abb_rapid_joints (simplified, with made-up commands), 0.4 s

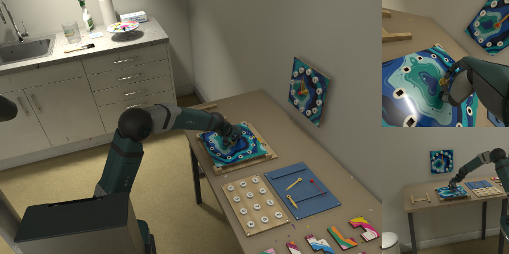R joints 56 23 99 18 14, 436 -509 21, 14 5 -99, 40 -92 1, 6, tips 14 33 106, 20 64 108, 6 45 63. Torso joints 423. Base. Camera -504 -276 872, 79 -5 -61, -13 -99 -9
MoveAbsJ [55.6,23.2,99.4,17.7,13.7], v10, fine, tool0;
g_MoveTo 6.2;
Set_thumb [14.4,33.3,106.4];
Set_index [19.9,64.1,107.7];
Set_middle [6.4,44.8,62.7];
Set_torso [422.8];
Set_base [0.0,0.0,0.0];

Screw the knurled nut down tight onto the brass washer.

MoveAbsJ [56.0,22.6,101.2,15.8,21.4], v20, fine, tool0;
g_MoveTo 0.0;
Set_thumb [21.0,52.9,94.4];
Set_index [21.4,45.2,96.3];
Set_middle [6.4,44.3,62.9];
